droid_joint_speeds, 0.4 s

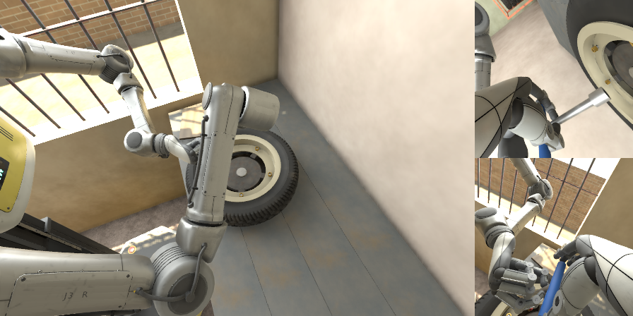R joints 41 20 -27 102 82 -90 -25, 550 12 277, -25 17 -95, -1 98 17, 104, tips 8 -13 132, 25 114 134, 7 115 134, -11 115 130. L joints 42 40 -95 109 -61 -61 27, 548 22 238, 100 8 -4, -8 100 0, 0, tips 18 -40 122, 22 -61 124, 7 -48 68, -11 -47 60. Torso joints 886. Base. Camera 481 -449 768, 15 58 -80, 91 -40 -12

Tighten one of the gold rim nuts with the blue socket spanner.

[0.00, 0.00, 0.00, 0.00, 0.00, 0.00, 0.00, 0.09, 0.001, 0.006, -0.001, 0.000, -0.014, 0.001, 0.000, -0.009, 0.000, 0.000, -0.019, 0.000, 0.00, 0.00, 0.00, 0.00, 0.00, 0.00, 0.00, 1.00, 0.000, 0.000, 0.000, 0.000, 0.000, 0.000, 0.000, 0.000, 0.000, 0.000, 0.000, 0.000, 0.000, 0.000, 0.000, 0.000]
